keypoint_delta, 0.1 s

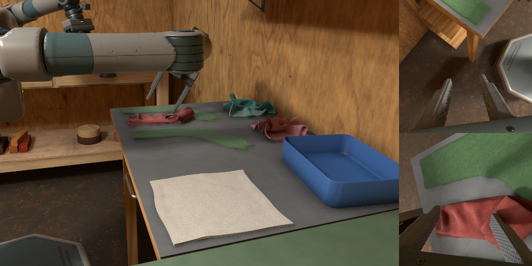R -127 343 1209, -47 88 4, 88 47 -7, 92. L -448 233 1442, 31 94 -15, -42 0 -91, 48. Base. Camera 1203, 1 35 94, 100 -3 0

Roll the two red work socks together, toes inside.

R502486497509509515511500500 L500500500 B500500500
